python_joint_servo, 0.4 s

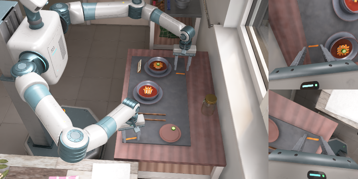R joints 91 49 -109 114 -98 73 -44, 538 -266 23, 0 0 -100, -94 -33 0, 59. L joints 87 26 -96 57 92 -83 -56, 775 249 67, 0 0 -100, -100 -5 0, 63. Torso joints 594. Base. Camera 677 -1031 1255, -10 66 -74, 99 14 -1
right.servo_j([1.584, 0.861, -1.904, 1.993, -1.707, 1.275, -0.759])
right.gripper.move(0.059)
left.servo_j([1.524, 0.449, -1.678, 1.000, 1.603, -1.441, -0.973])
left.gripper.move(0.063)
torso.move(0.594)
base.move(0.000, 0.000, 0.000)

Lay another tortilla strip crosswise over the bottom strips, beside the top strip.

right.servo_j([1.584, 0.862, -1.904, 1.992, -1.705, 1.275, -0.761])
right.gripper.move(0.053)
